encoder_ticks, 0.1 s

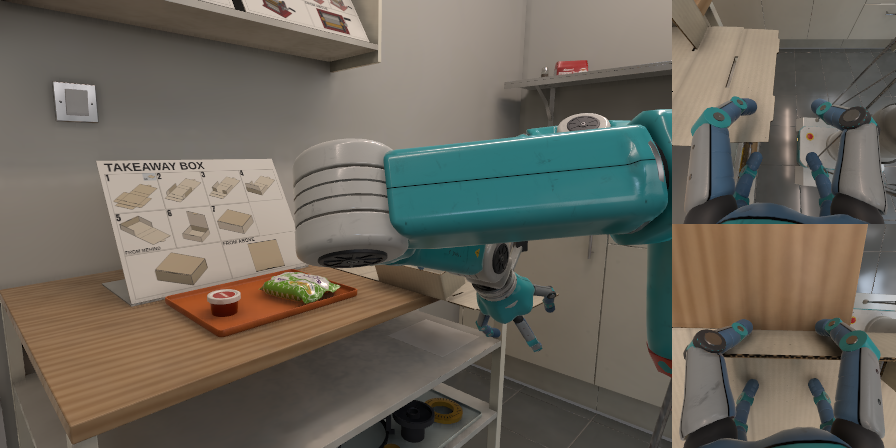R joints 105 14 -110 41 118 -79 -96, 593 -75 21, 1 -14 -99, -74 66 -11, 90, tips 0 -52 123, 51 0 123, 0 52 123, -54 0 123. L joints 68 68 -85 136 -111 24 -46, 319 81 3, 6 -76 -65, -68 -50 53, 80, tips 0 47 123, 46 0 123, 0 -47 123, -47 0 123. Torso joints 329. Base. Camera -19 758 275, 76 -63 -16, -64 -77 0
3240,2202,801,2512,3395,1152,957,90,0,-52,123,51,0,123,0,52,123,-54,0,123,2827,2820,1078,3595,787,2322,1526,80,0,47,123,46,0,123,0,-47,123,-47,0,123,329,0,0,2048

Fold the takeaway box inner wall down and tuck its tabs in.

3227,2179,790,2485,3389,1145,956,89,0,-50,123,52,0,123,0,52,124,-51,0,124,2813,2747,1115,3575,725,2372,1604,80,0,46,123,47,0,123,0,-47,123,-47,0,123,328,0,0,2048
